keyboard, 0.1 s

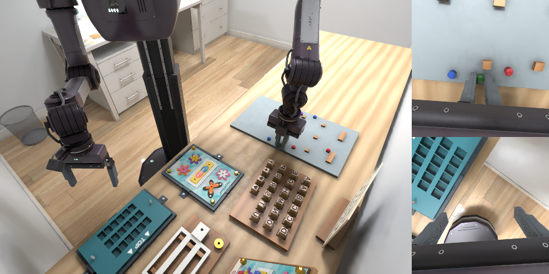R -348 536 357, -6 98 -17, -100 -6 0, 110. L 239 620 555, 0 100 0, 78 0 -62, 13. Base. Camera 646, -4 72 69, 100 5 0

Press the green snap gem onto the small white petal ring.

L> r5 x13
